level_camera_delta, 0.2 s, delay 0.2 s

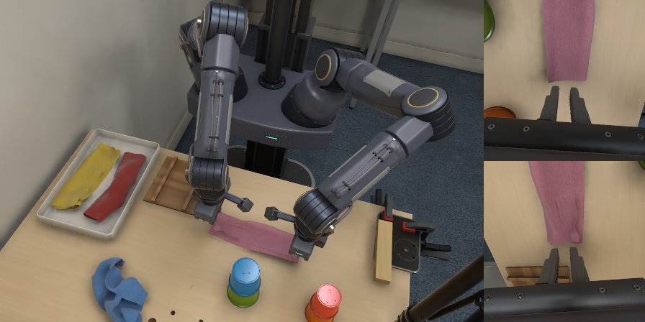R -15 912 593, 6 98 20, -36 21 -91, 16. L 200 916 510, 6 98 20, 38 -21 90, 16. Base. Camera 988, 4 76 64, 100 -6 0

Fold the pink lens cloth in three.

R500500500 L499505505493497502540 B500500500
